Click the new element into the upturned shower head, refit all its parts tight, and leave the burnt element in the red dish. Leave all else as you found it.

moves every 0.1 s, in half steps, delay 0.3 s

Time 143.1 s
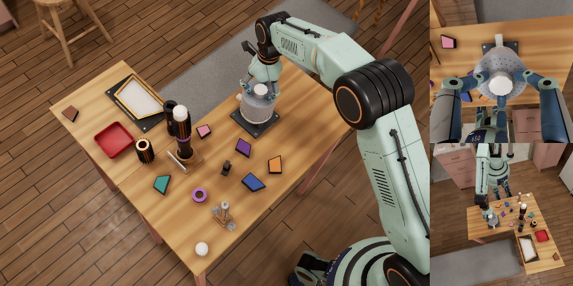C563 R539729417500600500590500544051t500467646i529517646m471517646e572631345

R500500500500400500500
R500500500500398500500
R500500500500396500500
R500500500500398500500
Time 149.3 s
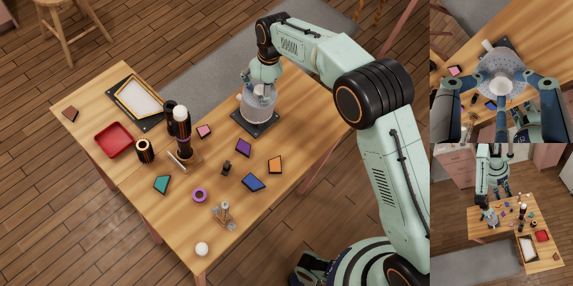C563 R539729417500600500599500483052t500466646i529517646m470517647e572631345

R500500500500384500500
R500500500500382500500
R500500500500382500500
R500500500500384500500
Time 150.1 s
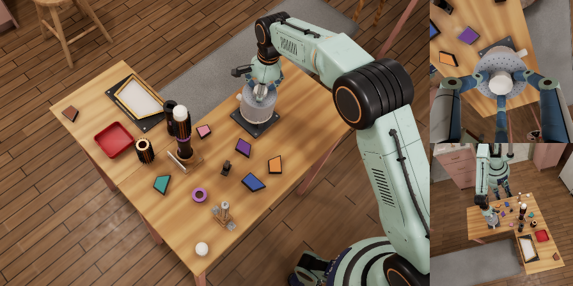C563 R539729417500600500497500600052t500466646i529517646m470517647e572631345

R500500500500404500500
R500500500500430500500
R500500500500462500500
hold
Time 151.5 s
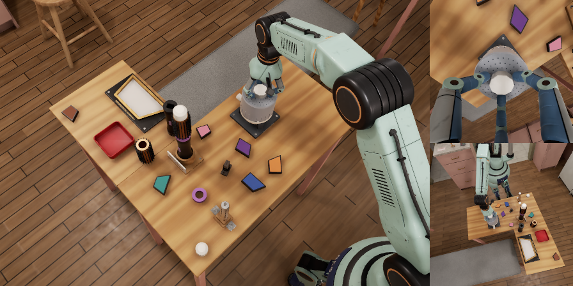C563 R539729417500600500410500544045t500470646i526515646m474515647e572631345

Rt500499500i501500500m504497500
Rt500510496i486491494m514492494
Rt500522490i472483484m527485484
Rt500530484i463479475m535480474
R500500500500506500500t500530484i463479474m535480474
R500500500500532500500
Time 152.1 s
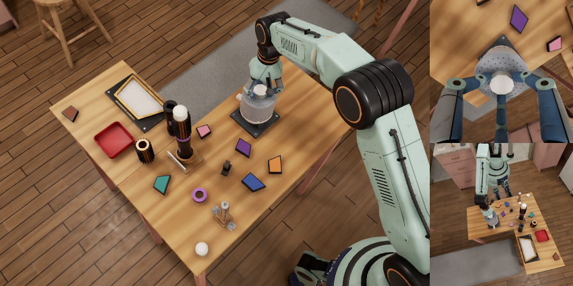C563 R539729417500600500410500544038t500473646i524514646m478513647e572631345

R500500500500560500500i464479475
R500500500500584500500
R500500500500600500500
R500500500500606500500
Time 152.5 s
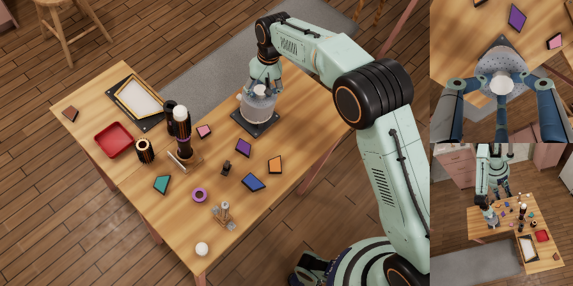C563 R539730417500600500419500558036t500474645i523513646m479513646e572632345

R499500502500606500500
R499500502500606500500
R499500502500606500500
R499500502500608500500
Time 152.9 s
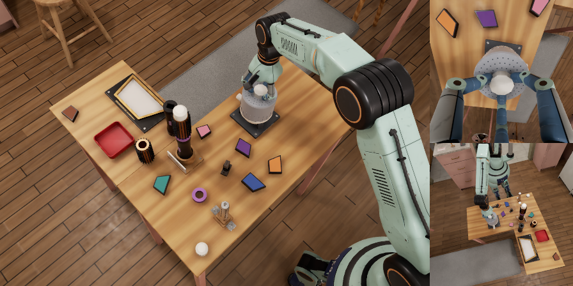C563 R540730417500600500480500598036t500474645i523513646m479513646e572632345

R499500502500606500500
R499500502500606500500
R498500503500606500500
R499500504500608500500
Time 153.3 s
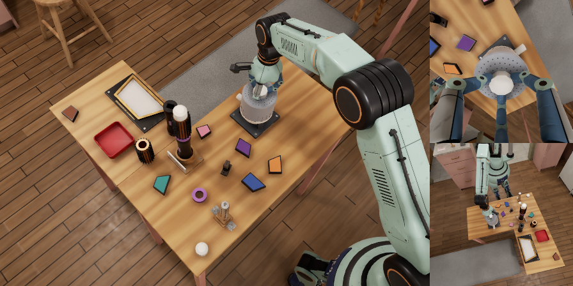C563 R539730416500600500564500577036t500474645i523513646m479513646e572631345

R500500503500608500500
R500500503500606500500
R499500504500604500500
R500500503500590500500
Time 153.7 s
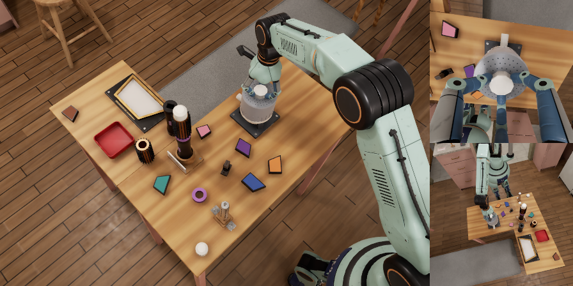C563 R539730416500600500599500517036t500474645i523513646m478513646e572631345

R502500504500572500500m534478474
R501500506500560500500
R502498507500550500500i461483475m531476475
R504498505500540500500
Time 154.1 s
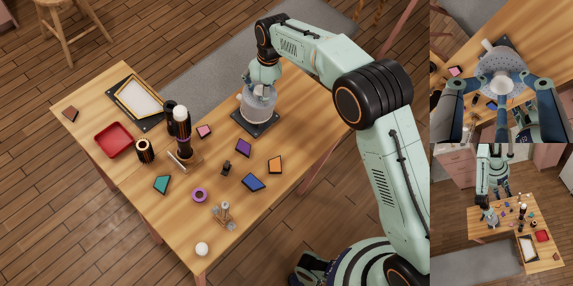C563 R539730416500600500586500449036t500474645i525511646m480514646e572631345

R505498506500532500500i458487474m527473476
R505498506500520500500
Ri456490474m525469476
hold
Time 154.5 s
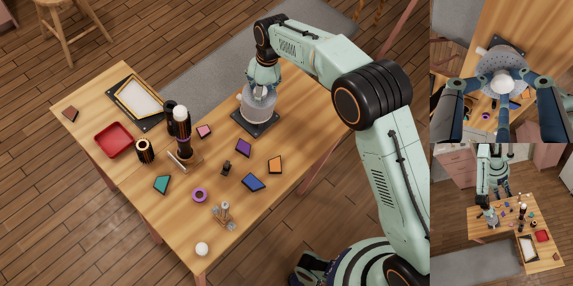C563 R539730416500600500565500424036t500474645i528507646m484518645e572631345

Rt501528485i455492474m524467476
Rt501522490i463490481m522474482
R506498505500502500500t500508497i487497496m508491496
R506498505500500500500t500499500i501500500m499500500
R505500504500498500500t500497500i503502500m498501500
R503498502t500496500i505503500m497502499
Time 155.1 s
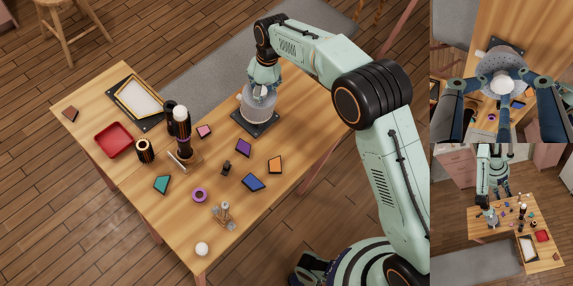C563 R539730416500600500561500421036t500474645i528507645m484519645e572632345

R503490502500498500500t500491501i505507501m490502500
R500476500500496500500i502508501m488502500
R491456485500484500500t500496501i500507501m489498501
R483442469500466500500m495497500
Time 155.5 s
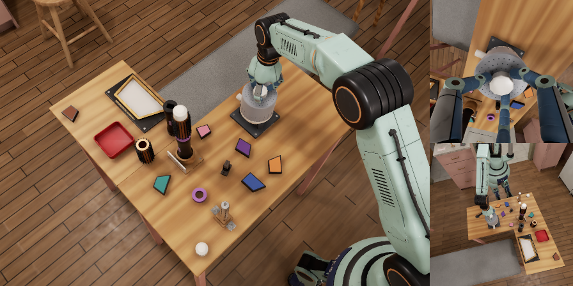C563 R539730417500600500562500422045t500470645i531509646m480521646e572631345

R477458454500442500500m499497500
R473484444500420500500i500501500
R470504441500404500500t500499500i500501500
R470512444500396500500
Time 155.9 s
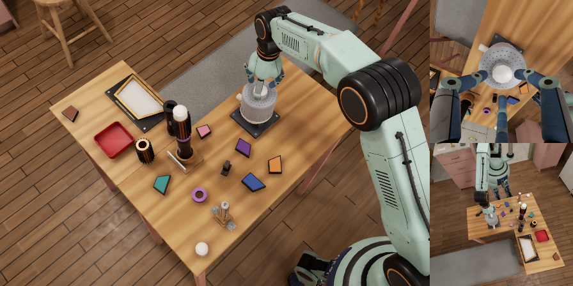C563 R536719411500600501580501440056t500465647i531517647m468519646e572625339

R470518444498394499500
R471522442498394499500
R473526444500394500500
R473526446499394502500
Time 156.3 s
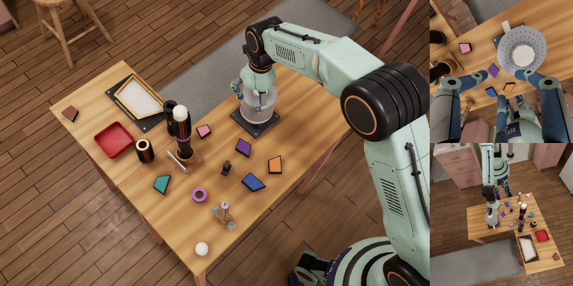C563 R531721400500600501600500502056t500464647i531518647m469519646e570620332

R473530446499394502500
R474534449500394500500
R475534450500394500500
R475536450500394500500
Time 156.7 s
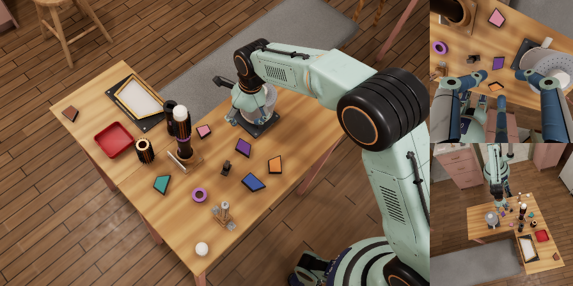C563 R525727387500600500567500574056t500464647i531518647m469519646e567618327

R475540450499398502500
R477542454499404502500
R481546460500424500500
R483548464500446500500
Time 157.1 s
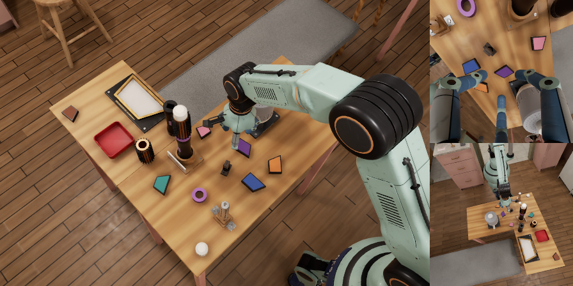C563 R519736375500600500485500599056t500464647i531518647m469519646e563619325

R488544476500470500500
R495532491500490500500
R500518497
hold
